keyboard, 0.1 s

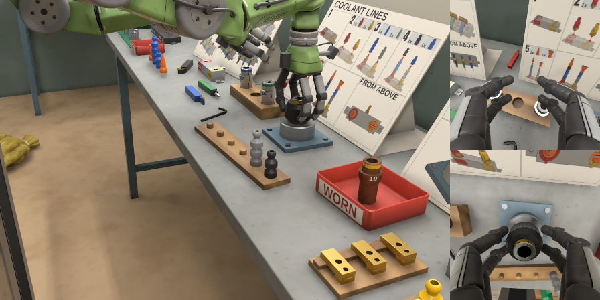R 164 383 1002, 0 100 0, 45 0 -89, 53, tips 19 -35 147, 18 35 147, -18 35 147, -18 -34 146. L 88 300 1208, 64 60 48, 60 0 -80, 37, tips 18 27 146, 18 -26 146, -18 -31 147, -18 31 146. Base. Camera 456, 0 43 90, 100 0 0

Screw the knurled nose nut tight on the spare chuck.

R> f1 x6 thumb 0 6 0 index 0 -6 0 middle 0 -6 0 ring 0 5 1
